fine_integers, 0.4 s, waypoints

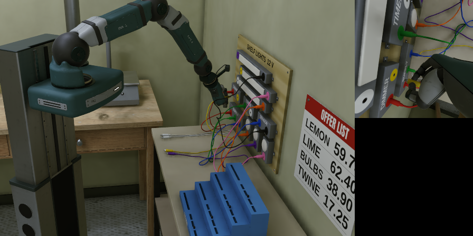R 389 650 199, 11 92 -38, 27 -40 -88, 0, tips 18 35 107, 19 55 108, 7 45 63. Base. Camera 879 -1002 854, -37 83 -41, 91 41 2
38851,65021,19876,-19655,-2007,-2915,25,1776,3469,10659,1860,5501,10846,658,4487,6253,0,0,0

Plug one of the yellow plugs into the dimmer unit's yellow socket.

39970,65640,19632,-19624,-1937,-3039,0,2085,5829,9037,2433,3218,8980,657,4470,6300,1,0,0
